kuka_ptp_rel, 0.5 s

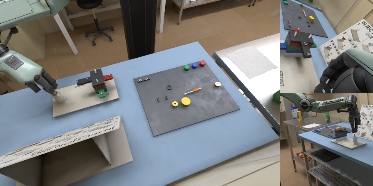R joints 29 49 47 37 -101 -95, 689 -203 136, 0 0 -100, 31 95 0, 30, tips 20 29 149, 31 79 150, 8 78 149, -13 52 67. Torso joints 751. Base. Camera 936 246 600, -51 -14 -85, -20 98 -4

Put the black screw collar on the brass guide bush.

PTP_REL {A1 -0.09, A2 0.11, A3 -2.82, A4 -0.29, A5 2.23, A6 -1.59}
GRIP(15.4)
